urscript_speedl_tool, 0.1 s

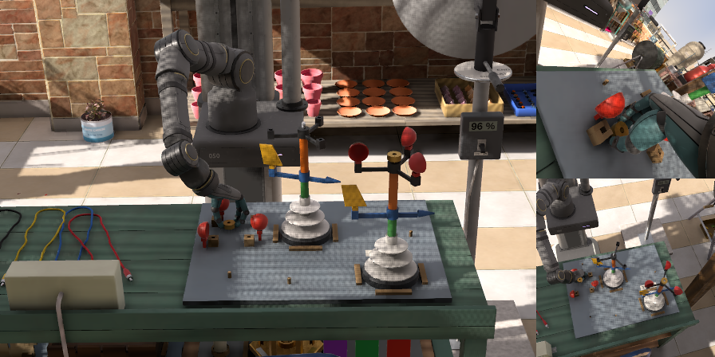R -122 1004 1793, 0 100 0, 95 0 32, 23, tips 13 19 105, 18 55 106, 4 55 106. Base. Camera 1891, -1 45 89, 100 3 0

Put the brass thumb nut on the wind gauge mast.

speedl(in_tool([0.000, 0.002, -0.013, 0.00, 0.00, 0.00]), a=5)
rq_move(235)
set_thumb([0.005, 0.035, -0.011])
set_index([-0.005, -0.017, -0.007])
set_middle([0.000, -0.009, -0.003])
set_base([0.000, 0.000, 0.00])
